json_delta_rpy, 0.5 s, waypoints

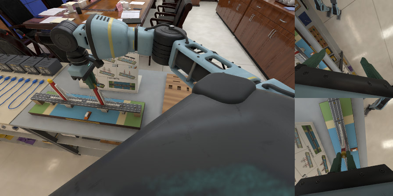R 565 -81 1032, 1 0 -100, -69 72 0, 17. L 357 304 1180, 0 0 -100, 0 100 0, 110. Base. Head -38 51. Camera 122 -47 1394, 50 -39 -78, -61 -79 0

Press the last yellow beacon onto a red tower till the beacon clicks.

{"right": {"position": {"x": 0.2, "y": 0.1, "z": -0.5}, "rotation": {"roll": -0.4, "pitch": 0.3, "yaw": 0.0}, "grip": 0.59}, "left": {"position": {"x": 0.6, "y": 0.0, "z": -0.2}}, "base": {"forward": -0.1, "left": 0.2, "turn_left": 0.0}}
